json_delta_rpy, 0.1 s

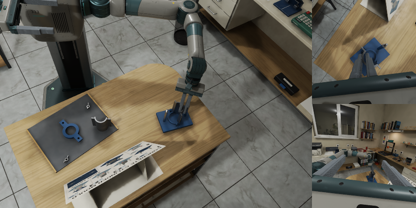R 367 71 1361, 6 100 -7, 100 -6 -6, 128. L 565 603 925, 32 -14 -94, -39 -92 1, 12. Base. Camera 1174 267 2052, -50 16 -85, 15 98 10

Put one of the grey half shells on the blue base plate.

{"left": {"position": {"x": -0.4, "y": 0.3, "z": -2.1}, "grip": 0.00}}
